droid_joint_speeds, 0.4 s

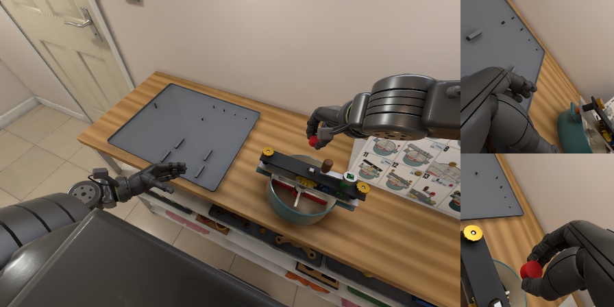R joints 120 31 -119 122 69 -48 71, 466 -26 236, 0 0 -100, 86 50 0, 16, tips 12 25 105, 19 54 105, 6 54 105, -9 36 47, -18 35 43. L joints -44 13 36 128 104 -58 30, 299 263 127, 29 -96 -3, -89 -29 36, 81, tips 13 10 103, 18 -89 104, 3 -90 105, -11 -90 102, -24 -88 86. Torso joints 780. Base. Camera 119 28 591, 54 24 -81, 41 -91 0

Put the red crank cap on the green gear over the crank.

[0.00, 0.00, 0.00, 0.00, 0.00, 0.00, 0.00, 0.99, 0.002, 0.002, -0.003, 0.000, 0.000, 0.000, 0.000, 0.000, 0.000, 0.000, 0.000, 0.000, 0.000, 0.000, 0.000, 0.00, 0.00, 0.00, 0.00, 0.00, 0.00, 0.00, 0.00, 0.000, 0.000, 0.000, 0.000, 0.000, 0.000, 0.000, 0.000, 0.000, 0.000, 0.000, 0.000, 0.000, 0.000, 0.000, 0.000, -0.036, -0.162, -0.074]
